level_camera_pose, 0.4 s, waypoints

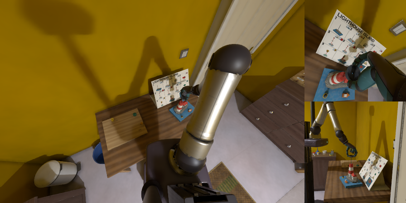R 267 695 525, 1 100 0, -29 0 96, 47, tips 15 14 125, 24 76 126, 7 76 125, -10 43 56, -22 42 51. Base. Camera 1752, 0 83 56, 100 0 0
R567674381501600500471500596047t500500500i500500500m500500500r500500500l500500500 B500500500

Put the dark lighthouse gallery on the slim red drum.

R567676382498600500471500596032t501516498i499492499m500493498
